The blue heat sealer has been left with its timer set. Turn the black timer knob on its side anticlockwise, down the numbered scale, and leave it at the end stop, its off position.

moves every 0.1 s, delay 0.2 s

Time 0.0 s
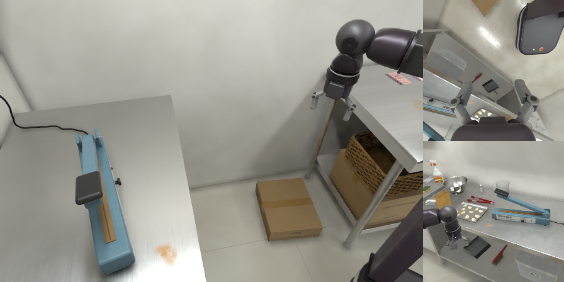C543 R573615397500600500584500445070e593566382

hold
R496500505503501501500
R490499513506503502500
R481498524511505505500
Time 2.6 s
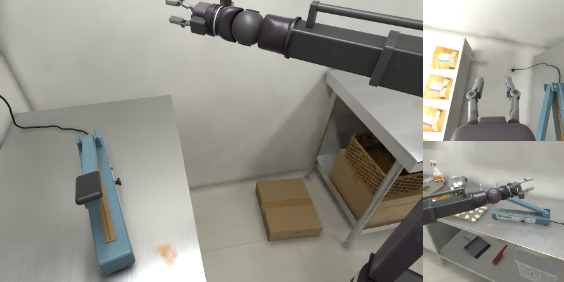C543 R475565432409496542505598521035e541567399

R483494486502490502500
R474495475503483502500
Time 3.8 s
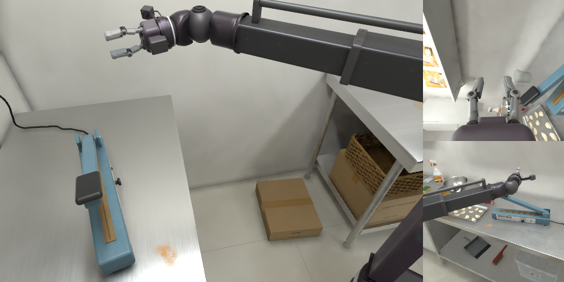C543 R448570396408507461497597525035e515566404

hold
hold
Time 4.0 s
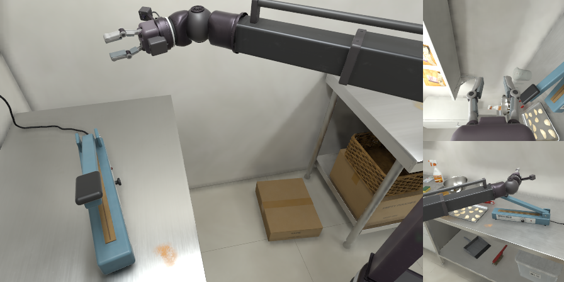C543 R448570396409508460498597525035e514566404

R500502500
R500506500e500506500
R500510500e500510500
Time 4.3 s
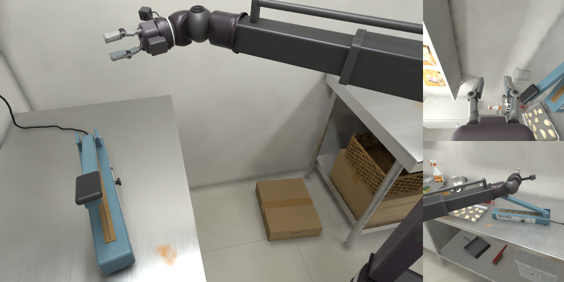C543 R447570396409508460498597525035e514566404

R500513500e500513500
R500516500e500516500
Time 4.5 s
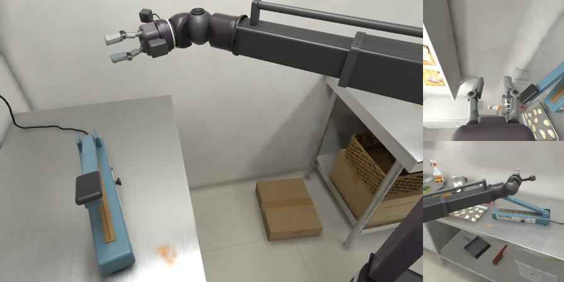C543 R448572396409508460497597525035e514568404

R500519499e500519500
R499522499e500521500
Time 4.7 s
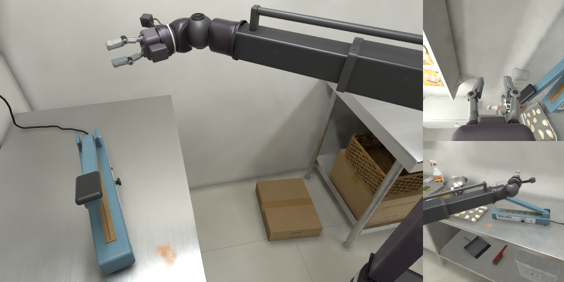C543 R448575396409508460497597525035e514570404

R499525500e499522500
R500528500e500522500
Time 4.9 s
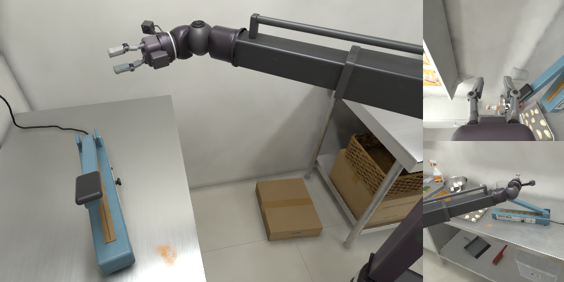C543 R448579396409508460497597525035e514574404

R500528500e500522500
R500527500e500522500
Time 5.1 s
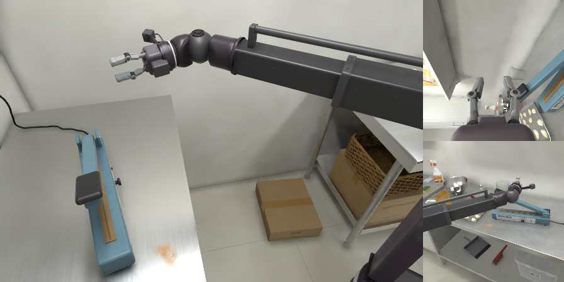C543 R447585396409508460498597525035e514579404

R500526500e500522500
R500525500e500522500
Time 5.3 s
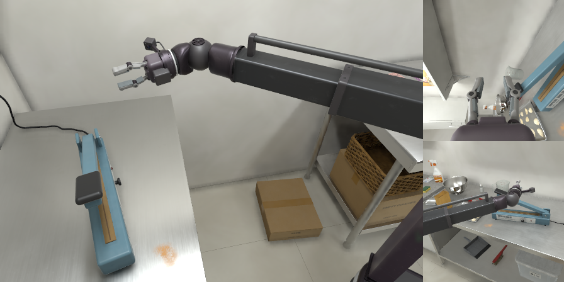C543 R447590396409509460499597525035e514584404

R500526499e500522500
R500526499e500522500
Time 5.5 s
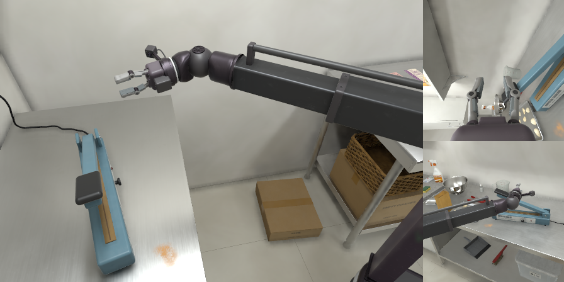C543 R447595396409510460499597526035e514589404

R500526500e500522500
R500525500e500522500
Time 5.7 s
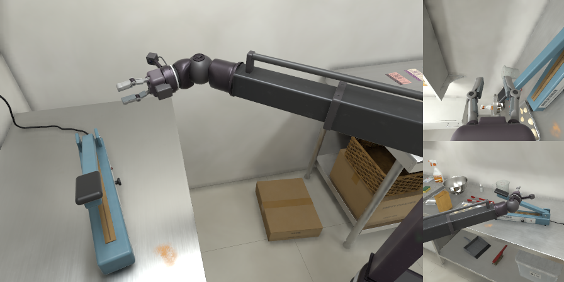C543 R447601396409510460499597526035e514594404

R500526500e500522500
R500526500e500522500
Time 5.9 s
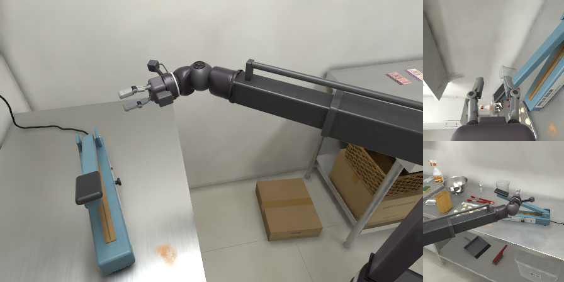C543 R447604396409510460499597526035e514599404

R500524500e500522500
R500524500e500522500
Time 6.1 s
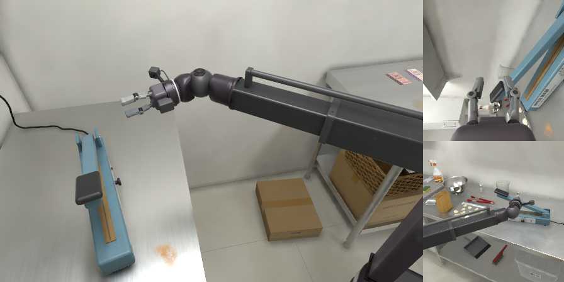C543 R447611396409510460499597526035e514604404

R500526499e500522500
R500526499e500522500
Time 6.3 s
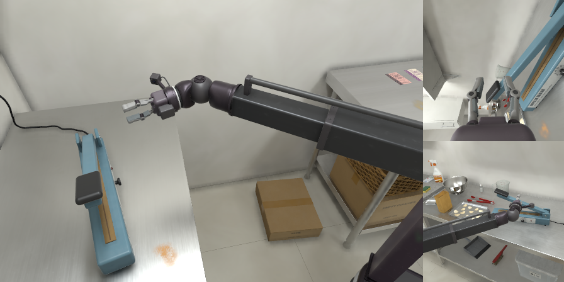C543 R447614396409510460499597525035e514609404

R500526500e500522500
R500526500e500522500
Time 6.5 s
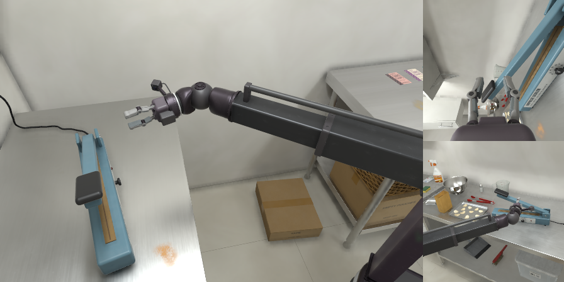C543 R448621396409510460499597526035e514614404

R500524500e500522500
R500526500e500522500
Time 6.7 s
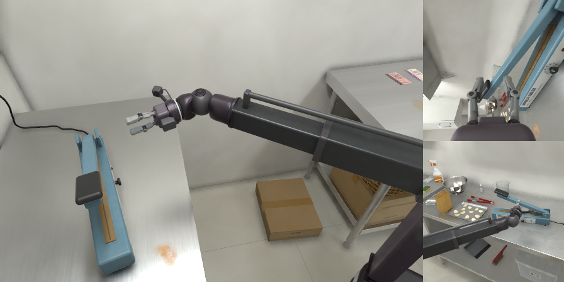C543 R448626396409510460499597526035e514619404

R500526500e500522500
R500525500e500522500
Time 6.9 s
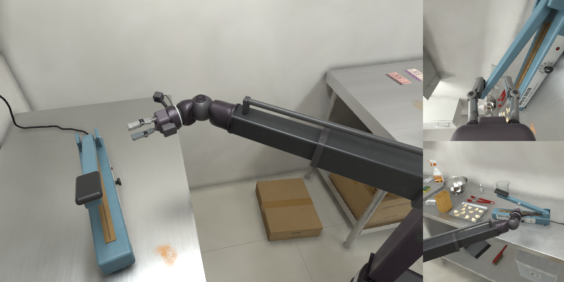C543 R448630396409509460499597525035e514624404

R500524499e500522500
R500525499e500522500
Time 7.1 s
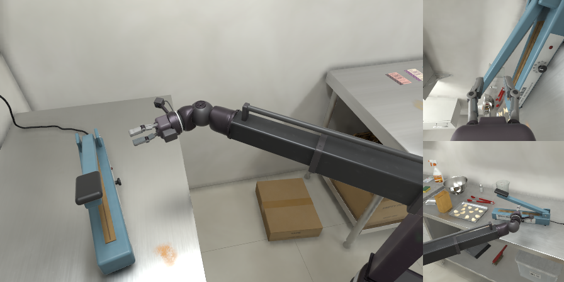C543 R448634396409510460499597526035e514629404

R499526500e499522500
R499525500e499522500
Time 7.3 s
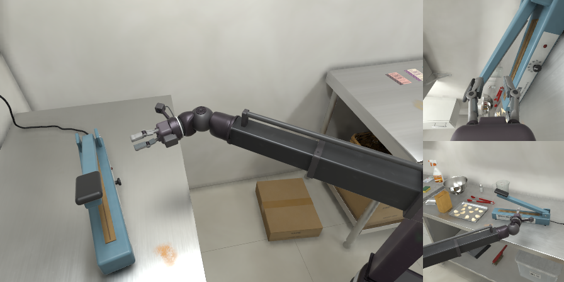C543 R448640396409509460499597525035e514634404

R500525500e500522500
R500525500e500522500
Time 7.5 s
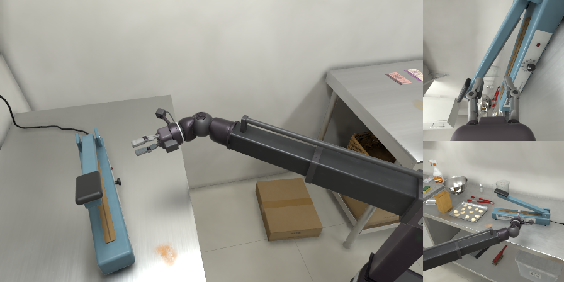C543 R447645396409510460499597525035e514639404

R500526500e500522500
R500525500e500522500
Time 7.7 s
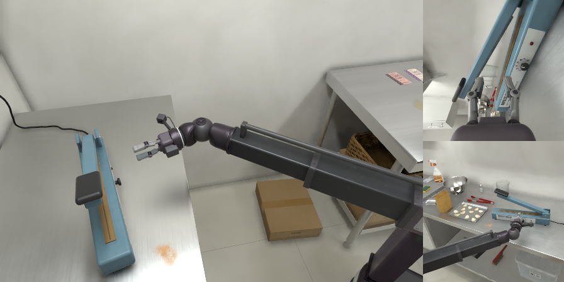C543 R447649396409509460499597525035e514644404

R500524500e500522500
R500522500e500522500
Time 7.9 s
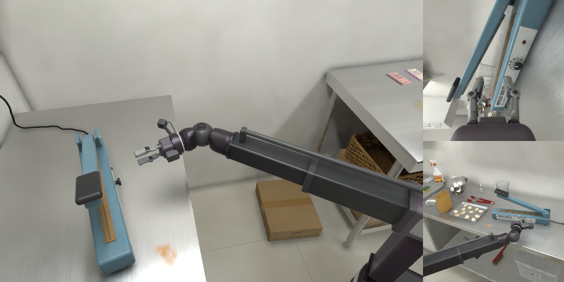C543 R447654396409510460499597525035e514649404

R500518500e500521500
R500514499500500501500e500516500
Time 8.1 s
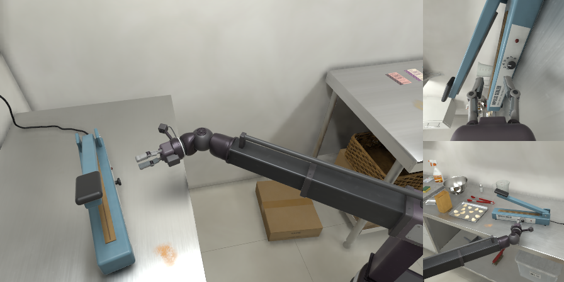C543 R447660396409509460498597525035e514654404

R500510499e500510500
R500506500e500505500
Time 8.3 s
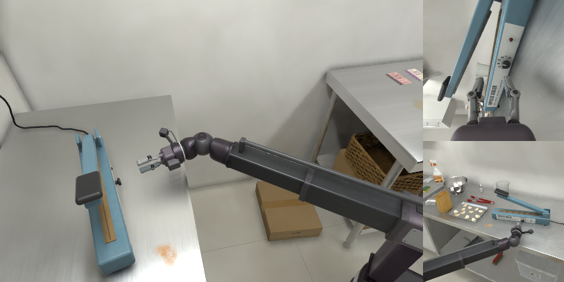C543 R447664396409508460497597525035e514659404

hold
R500500500
